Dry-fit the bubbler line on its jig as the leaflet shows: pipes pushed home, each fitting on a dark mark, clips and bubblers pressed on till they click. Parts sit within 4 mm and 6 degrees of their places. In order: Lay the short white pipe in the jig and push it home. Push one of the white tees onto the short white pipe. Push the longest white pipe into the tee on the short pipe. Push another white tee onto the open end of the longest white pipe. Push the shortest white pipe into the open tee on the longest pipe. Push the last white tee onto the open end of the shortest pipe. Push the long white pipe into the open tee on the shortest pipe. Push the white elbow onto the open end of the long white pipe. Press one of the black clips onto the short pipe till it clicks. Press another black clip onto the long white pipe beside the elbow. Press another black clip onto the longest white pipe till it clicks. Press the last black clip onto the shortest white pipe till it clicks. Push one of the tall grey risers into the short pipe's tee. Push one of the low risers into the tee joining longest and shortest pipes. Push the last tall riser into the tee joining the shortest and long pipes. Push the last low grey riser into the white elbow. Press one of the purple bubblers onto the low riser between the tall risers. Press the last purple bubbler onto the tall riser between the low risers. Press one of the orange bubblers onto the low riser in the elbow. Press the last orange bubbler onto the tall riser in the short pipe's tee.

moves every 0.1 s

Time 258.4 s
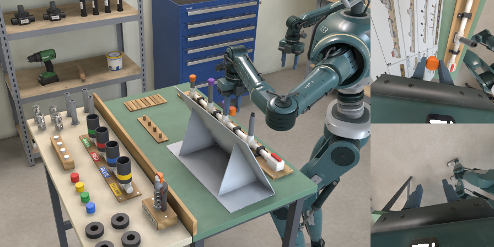C532 R624718730501600500580499440050e692644746 L540698584500600500593500536030e569658513

B489502532
B494501516
hold
hold
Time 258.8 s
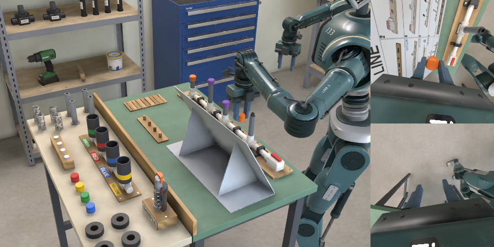C532 R619718725501600500585499447050e687644746 L547697574500600500590500543030e578658507

hold
hold
hold
hold
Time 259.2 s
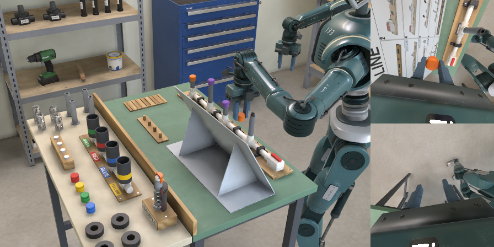C532 R619718725501600500585499447050e688644746 L547697574500600500590500543030e578658507

L501500501
L504499507500504500500
L509499517500508500500
L516499533500515500500
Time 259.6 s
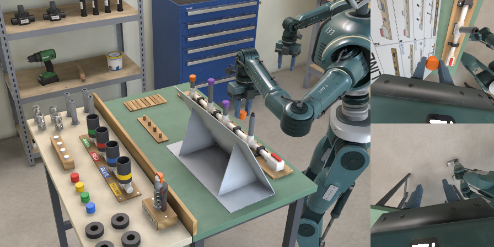C532 R619718725501600500585500447050e688644746 L549697579500600500593500536030e576659509

L523500547500520500500e472502532
L526502555500522500500e467495539
L525504556500521500500e468494543
L521511547500517499500e475497541
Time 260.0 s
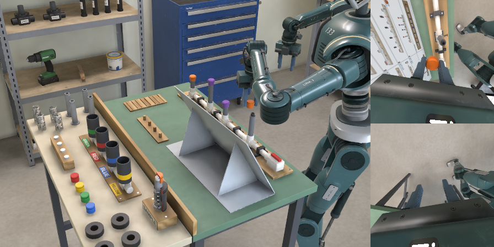C532 R619718726501600500585499447050e688644746 L559698598500600500600500509030e563659525

L515518535500512500500e485505531
L509521520501507500500e494508517
L504518508501503500500e500509506
L501511501
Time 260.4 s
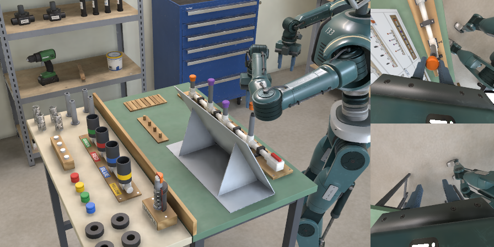C532 R619718725501600500585499447050e688644746 L563706608500600500600500497030e559661534

hold
L500500500
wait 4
L502504501
L503509501
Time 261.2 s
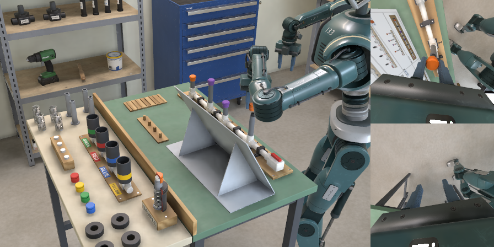C532 R619718725501600500585499447050e688644746 L563707608500600500600500497030e560662534

L503513500499500501500
L501514500
L500514500
L500512500
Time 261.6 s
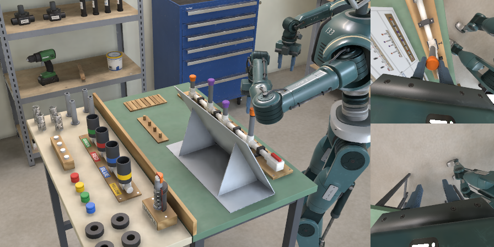C532 R619718726501600500585499447050e688644746 L564713608499600499600501497030e560665534

L500510500
L500510499
L500511498
L500510498
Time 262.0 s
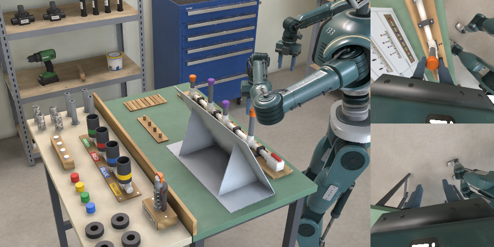C532 R619718726500600500585500447050e688644746 L564713609499600500600501497030e561665534

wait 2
L500505498
L500500498
L500496499
L500494499
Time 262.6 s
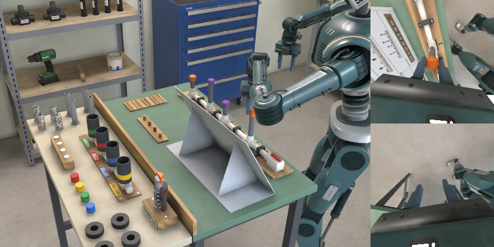C532 R619718725501600500585499447050e688644746 L564713608499600500600501497030e561665534

hold
L500498499
hold
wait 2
L501502500
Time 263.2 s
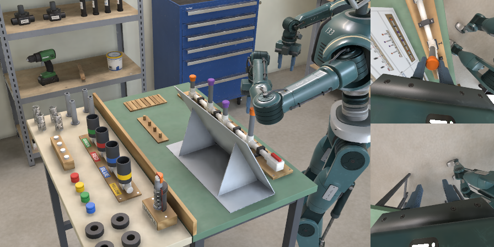C532 R619718726501600500585499447050e688644746 L564712608499600500600501497030e560664534

L501505500
L501506500
L501505500
hold
